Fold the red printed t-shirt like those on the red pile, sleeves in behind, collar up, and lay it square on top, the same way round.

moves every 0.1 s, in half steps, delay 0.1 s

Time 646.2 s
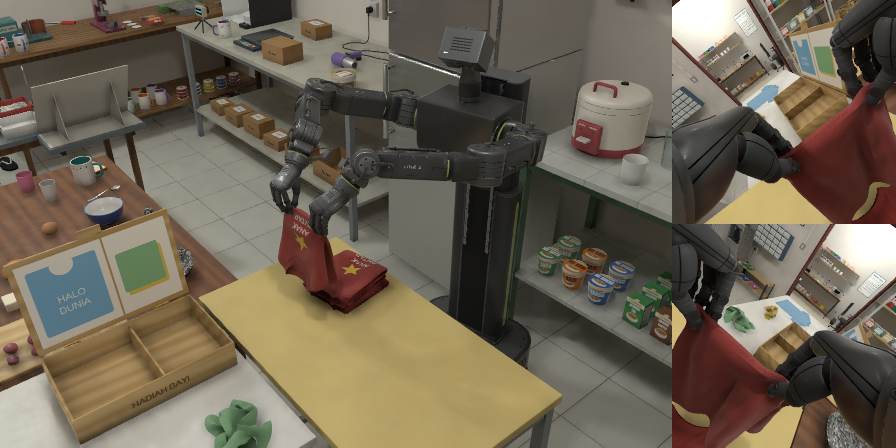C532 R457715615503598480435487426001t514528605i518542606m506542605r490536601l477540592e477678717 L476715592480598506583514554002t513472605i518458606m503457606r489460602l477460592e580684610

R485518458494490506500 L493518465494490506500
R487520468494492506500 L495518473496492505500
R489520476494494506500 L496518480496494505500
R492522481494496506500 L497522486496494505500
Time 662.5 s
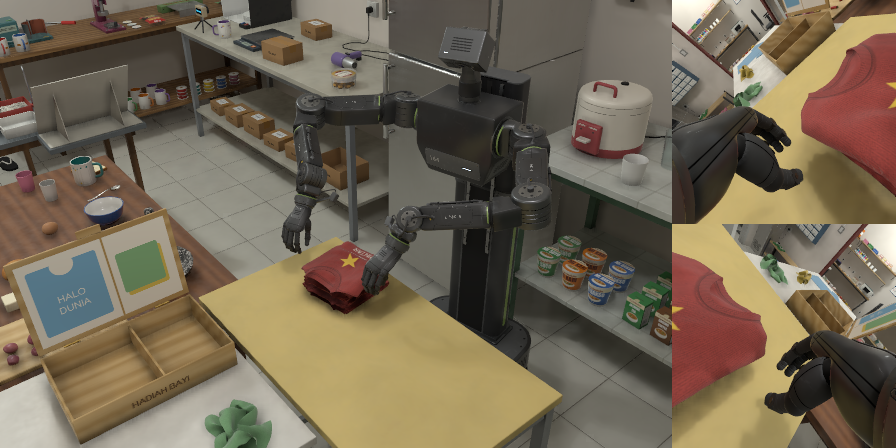C532 R461762643503600496446498416031t513518605i518561606m504561605r489562602l477563592e469697738 L512762594496600503582502557031t512482605i518439605m504438605r490439602l477437592e607706596

R500530496 L497530499
R499526498504498503500 L500528500496502497500
R502524499 L500524500498502496500
R503520501 L500520500
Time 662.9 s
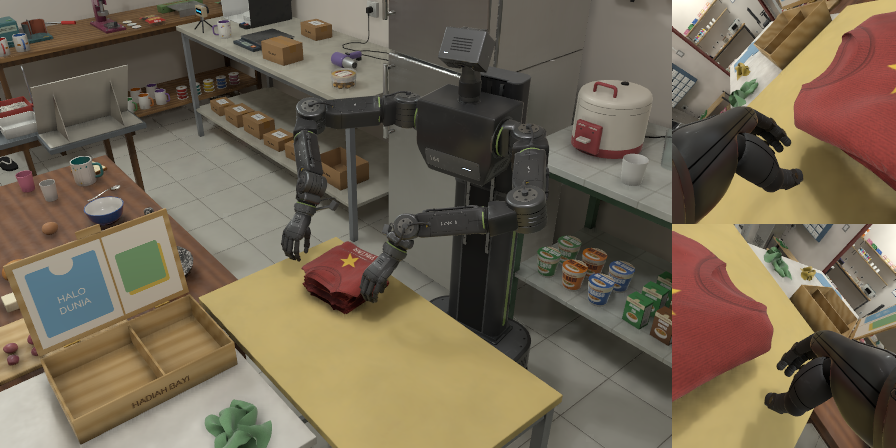C532 R460768642501600498447499415031t513518605i518561606m504561605r489562602l477563592e470700735 L511768594499600501582501557031t512482605i518439605m504438605r490439602l477437592e605709597

R503512501501500502500
L501506502
hold
R501500502
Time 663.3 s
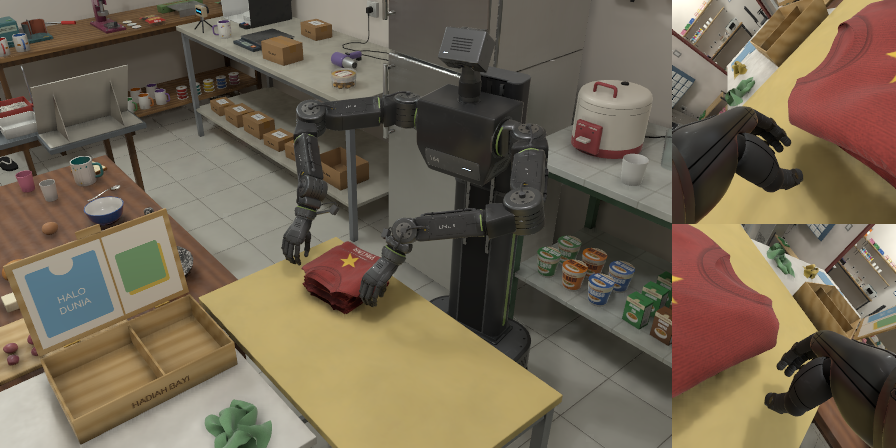C532 R460770642501600500447500415031t513518605i518561606m504561605r489562602l477563592e470701734 L510770594500600500583500556031t512482605i518439605m504438605r490439602l477437592e604710597

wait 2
R506498499 L500498504
R510498497 L499498507
R512498493 L496498509
R512498493e501496486 L492498511
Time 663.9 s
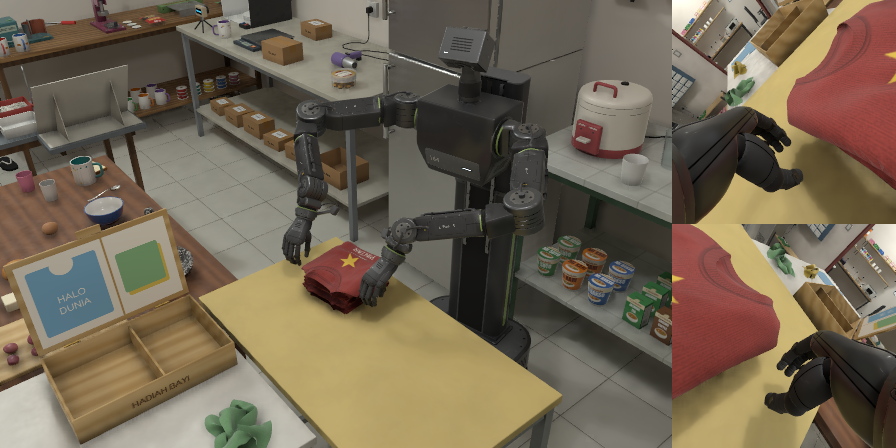C532 R461770642500600500447500415031t513518605i518561606m504561605r489562602l477563592e470701733 L510770594500600500583500556031t512482605i518439605m504438605r490439602l477437592e604710597

R511498492e500496484 L490498512
R513498491e502496483 L490498512
R515498490 L490498512
R514496488 L489496513
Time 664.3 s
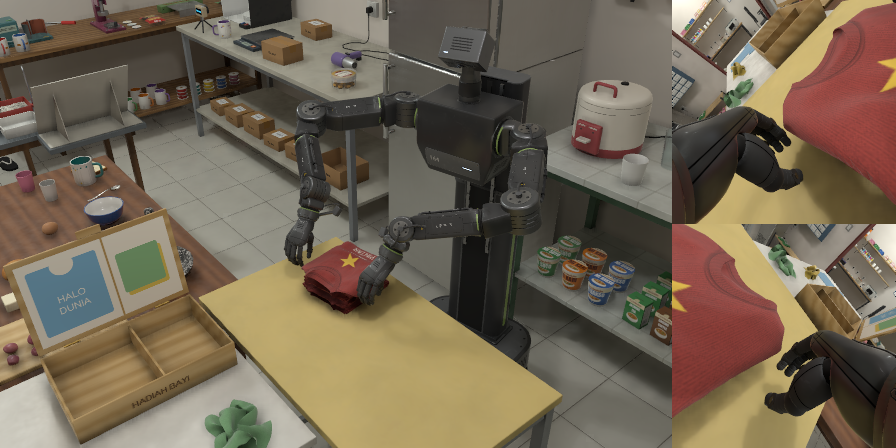C532 R462771640501600500447500415031t513518605i518561606m504561605r489562602l477563592e470701732 L509770596500600500583500556031t512482605i518439605m504438605r490439602l477437592e602711598

R514494488 L490496515
R514494488 L488494516
R517494489 L490494515
R517492489 L490492515
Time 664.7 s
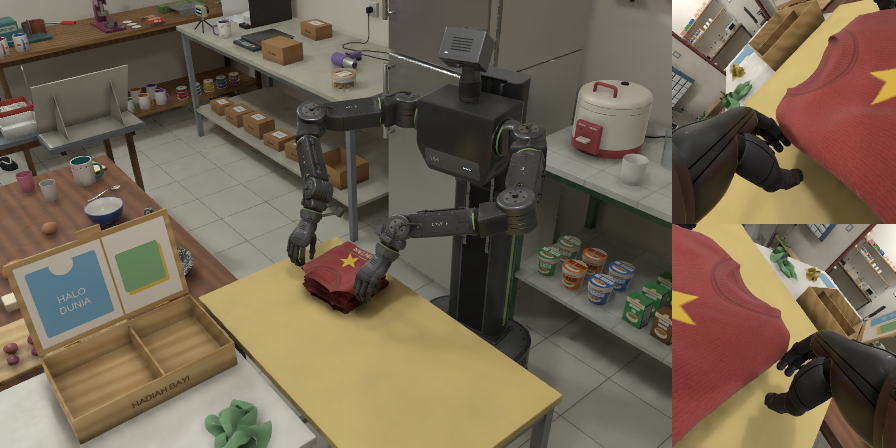C532 R465770638501600500447500415031t513518605i518561606m504561605r489562602l477563592e470700729 L506770598500600500583500556031t512482605i518439605m504438605r490439602l477437592e599711599

R515492490 L490492515
R514492488 L490492515e482492505
R512492489 L490492512
R512490489 L490492512
